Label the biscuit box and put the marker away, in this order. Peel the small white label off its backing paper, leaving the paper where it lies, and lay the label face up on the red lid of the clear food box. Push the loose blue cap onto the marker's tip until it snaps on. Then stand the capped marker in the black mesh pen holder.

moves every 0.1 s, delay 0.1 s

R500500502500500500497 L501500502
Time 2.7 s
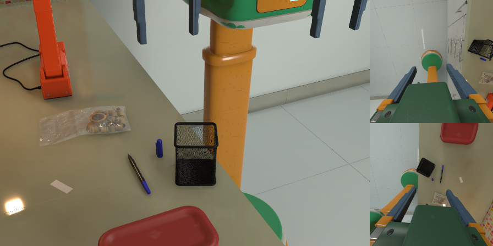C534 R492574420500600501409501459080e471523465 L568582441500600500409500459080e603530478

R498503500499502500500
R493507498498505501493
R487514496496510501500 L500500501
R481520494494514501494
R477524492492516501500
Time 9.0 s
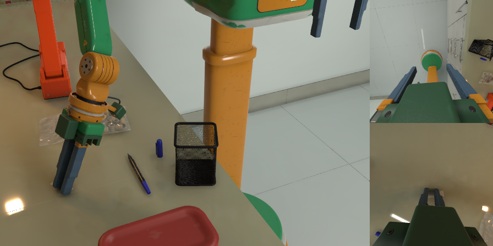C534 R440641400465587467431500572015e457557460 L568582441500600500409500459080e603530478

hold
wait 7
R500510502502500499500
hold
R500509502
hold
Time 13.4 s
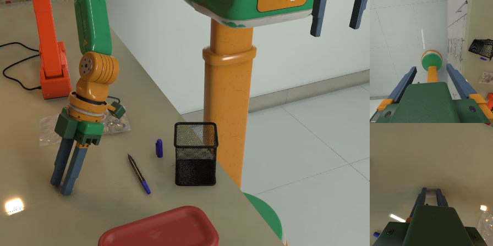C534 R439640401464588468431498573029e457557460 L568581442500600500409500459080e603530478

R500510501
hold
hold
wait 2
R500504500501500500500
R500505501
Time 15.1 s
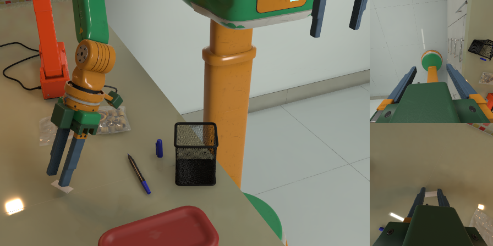C534 R439635401465588469431498572031e457552461 L568582441500600500409500459080e603530478

hold
R503504500500500500492
R504509499500500500485
R505511499
R505509499
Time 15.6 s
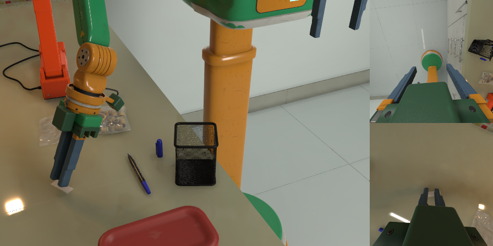C534 R440638401465588469431498572016e457555460 L568582441500600500409500459080e603530478

R503505500
hold
hold
R501500501
R501502501
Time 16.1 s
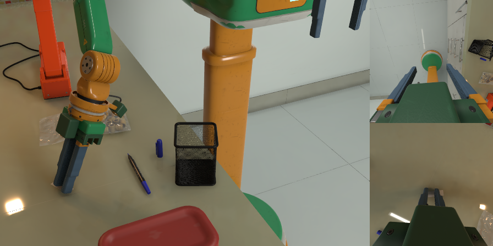C534 R441640400465588469431498572016e457557460 L568582441500600500409500459080e603530478

R501505501
R500507502
R501508502
R501509502
R501510502501499499500
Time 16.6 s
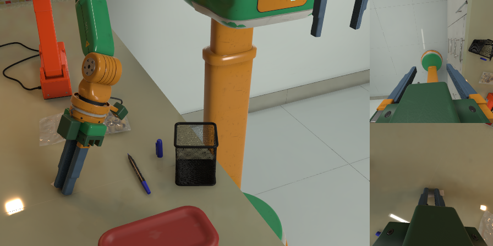C534 R441641400464588468431498572016e457558459 L568581442500600500409500459080e603530478

hold
hold
hold
R501511502
hold
R501510502
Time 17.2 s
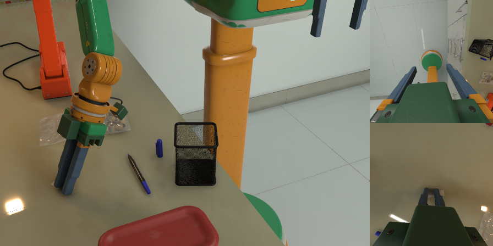C534 R441641400464587467431499572016e457558459 L568581442500600500409500459080e603530478

hold
hold
hold
R500511502502500499505
hold
R501511502
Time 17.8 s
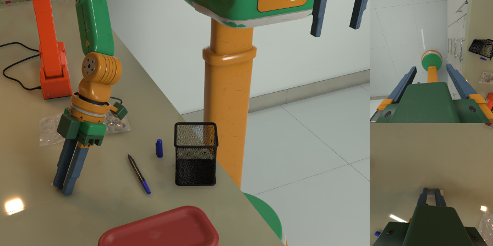C534 R440641400464587467431499572020e457558459 L568581442500600499409500459080e603530478

hold
hold
hold
hold
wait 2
R500511502502500499507
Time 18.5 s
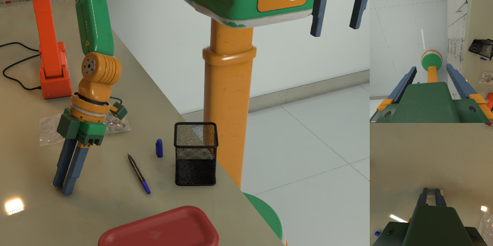C534 R440641400464587467431499572020e457558460 L568581442500600500409500459080e603530478

R500510503
R501511502
hold
hold
hold
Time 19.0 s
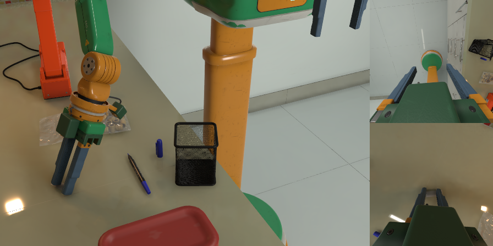C534 R440640401464587467431499572026e457557460 L568581442500600500409500459080e603530478

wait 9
R501510502502499498500
hold
hold
R501511502
hold
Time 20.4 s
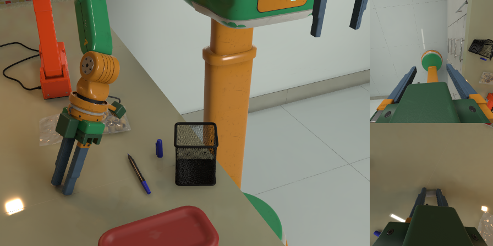C534 R440641401465587467431499572026e457557460 L568581442500600500409500459080e603530478

hold
hold
R501511502502500498505
R500511503
R498511504502500499500
hold
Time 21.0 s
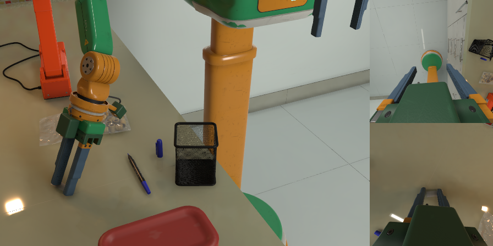C534 R440641401465587466430500572030e457557460 L569582441500600500409500459080e603530478

hold
R498510504
hold
hold
hold
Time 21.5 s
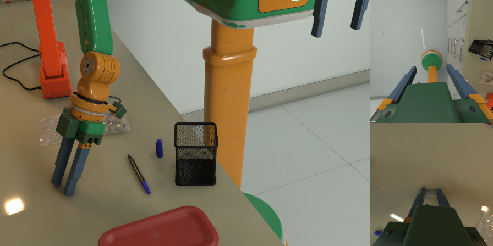C534 R440641401465587466430500572030e457556460 L569582441500600500409500459080e603530478

R499503501501500499500
R500504502
R500502502501500499500
R500500503
hold
hold
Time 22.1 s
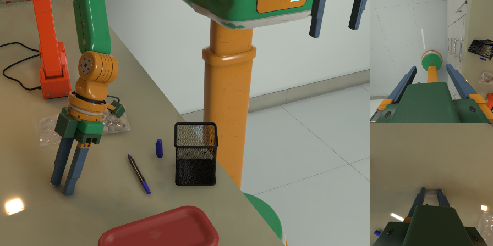C534 R440640401466588468430499572031e457556460 L568582441501600500409500459080e603530478

hold
R501498500500500500492
R501497500501500500500
R501498500
hold
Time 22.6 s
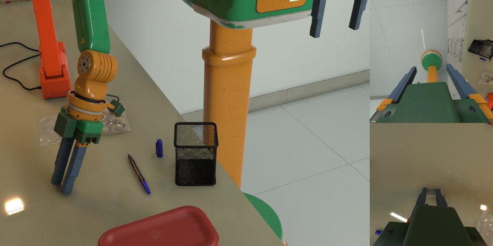C534 R440640401466589469430499572023e457556460 L568582441500600500409500459080e603530478

hold
hold
hold
R500499503
hold
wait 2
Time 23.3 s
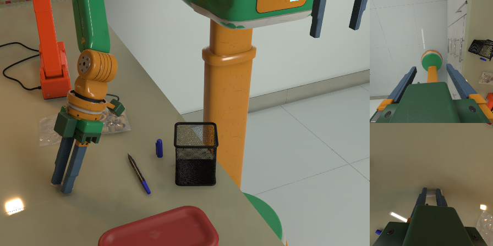C534 R440640401466589468430499572023e457555460 L568582441500600500409500459080e603530478

R501501501
R501504501
R501506501
R501507502
R501509502500500500500
R501510502
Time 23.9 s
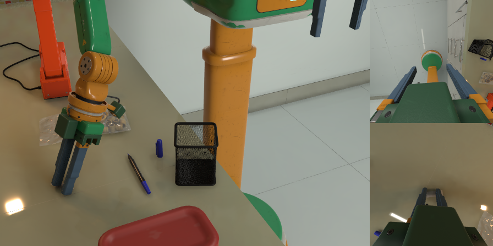C534 R440641401465588467431499572023e457557460 L568581442500600500409500459080e603530478

R501511502
R501512502
hold
hold
hold
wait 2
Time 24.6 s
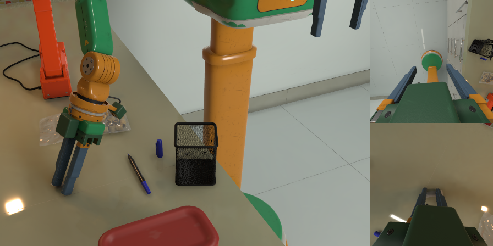C534 R440641401464587466431499572023e457557460 L568581442500600500409500459080e603530478

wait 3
R501512502503500499504
hold
R500513502
R501513502
hold
hold
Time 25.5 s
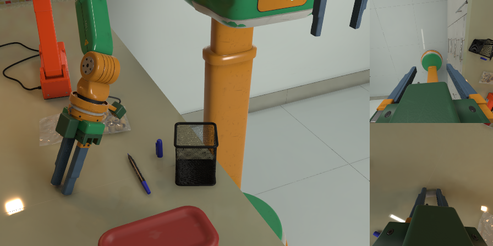C534 R440640401464587467431499572026e457557460 L568581442500600500409500459080e603530478

hold
hold
hold
R501512502502500499505
R500513503
R500513502503499498500
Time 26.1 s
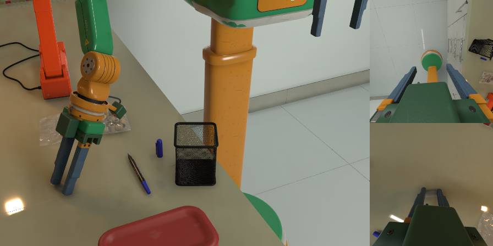C534 R440640401464587466431499572029e457557460 L568581442500600500409500459080e603530478

hold
hold
R500513502502500499500
hold
hold
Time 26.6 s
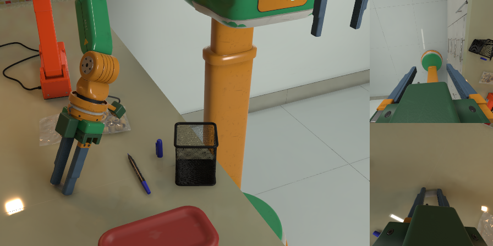C534 R440640401464587466431499572030e457557460 L569581442500600500409500459080e603530478

hold
R500513503503500499507
R499512503
R499513503
hold
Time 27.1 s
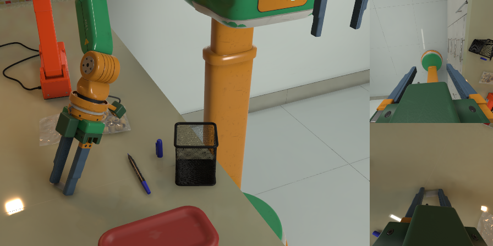C534 R440640401464587467431499572036e457557460 L568581442500600500409500459080e603530478

hold
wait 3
R499504500501500499500
R499505502502500499500
R499503502
R500501503
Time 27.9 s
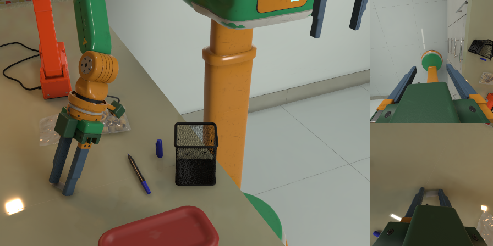C534 R439640401465588467431499572037e457556460 L568582441500600500409500459080e603530478

R500500503
R500500503501500500500
hold
hold
hold
R501500501500499500480
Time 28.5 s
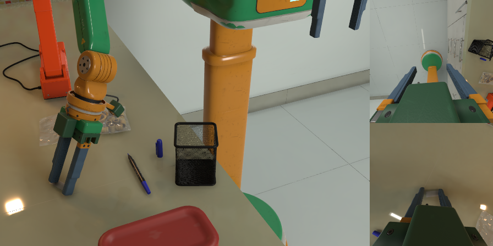C534 R439640402465588468431499572037e457555460 L568581441500600500409500459080e603530478

R501498500
R502496499
R502496499
hold
hold
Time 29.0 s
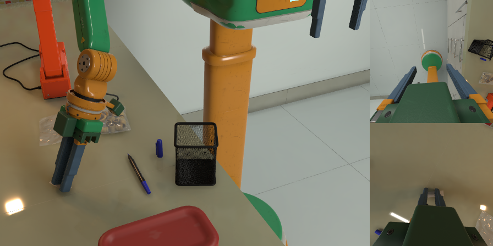C534 R440639401466588468430499572017e457555460 L568582441500600500409500459080e603530478

hold
R500501502
R500502503
hold
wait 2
R500501501
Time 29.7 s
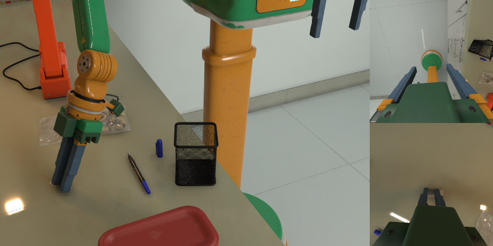C534 R440640401466588468430499572017e457555460 L568582441500600500409500459080e603530478

R500504501
R501506501
R501507502
R501509502
R501510502
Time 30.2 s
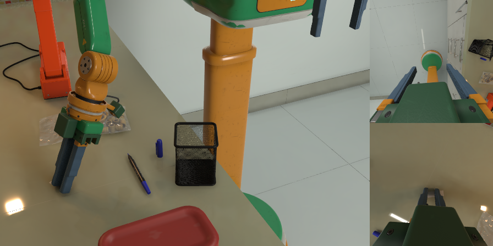C534 R439640401465588467430499572017e457557460 L568581442500600500409500459080e603530478

R501511502
R501512502
hold
hold
hold
hold
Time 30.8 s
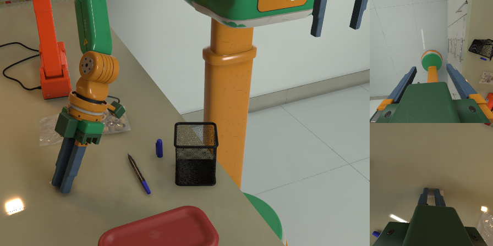C534 R439640401464587466430499572017e457557460 L568581442500600500409500459080e603530478

hold
hold
hold
hold
R501512502503500499503
R500512503
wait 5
R499513503502499499504
